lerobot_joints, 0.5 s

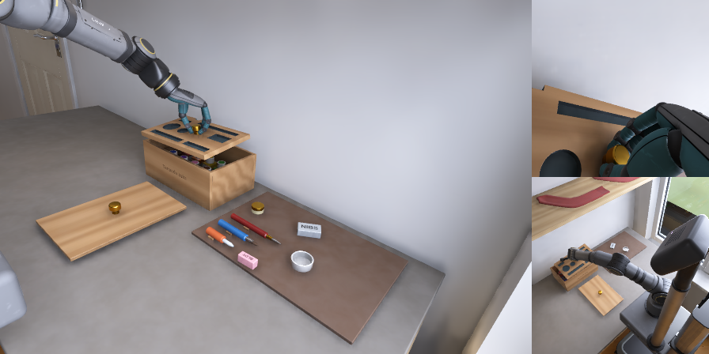R joints -37 51 -24 68 -28 44 82, 642 133 173, 11 -4 -99, 77 -63 11, 11, tips 13 26 104, 18 50 105, 3 48 105. Torso joints 573. Base. Camera 126 -512 472, 70 55 -46, 65 -76 9
{"j1.pos": -36.9, "j2.pos": 51.5, "j3.pos": -24.1, "j4.pos": 68.1, "j5.pos": -27.5, "j6.pos": 44.0, "j7.pos": 81.5, "grip.pos": 13, "thumb_x.pos": 12.7, "thumb_y.pos": 26.1, "thumb_z.pos": 104.0, "index_x.pos": 17.8, "index_y.pos": 50.4, "index_z.pos": 105.0, "middle_x.pos": 3.1, "middle_y.pos": 48.3, "middle_z.pos": 105.0, "t1.pos": 573.3, "forward.pos": 0.0, "left.pos": 0.0, "turn_left.pos": 0.0}

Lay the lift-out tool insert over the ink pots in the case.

{"j1.pos": -31.8, "j2.pos": 62.2, "j3.pos": -21.3, "j4.pos": 50.3, "j5.pos": -24.9, "j6.pos": 49.1, "j7.pos": 78.0, "grip.pos": 0, "thumb_x.pos": 13.3, "thumb_y.pos": 41.0, "thumb_z.pos": 99.0, "index_x.pos": 17.1, "index_y.pos": 41.6, "index_z.pos": 101.8, "middle_x.pos": 3.5, "middle_y.pos": 44.3, "middle_z.pos": 103.7, "t1.pos": 573.4, "forward.pos": 0.1, "left.pos": 0.0, "turn_left.pos": 0.0}
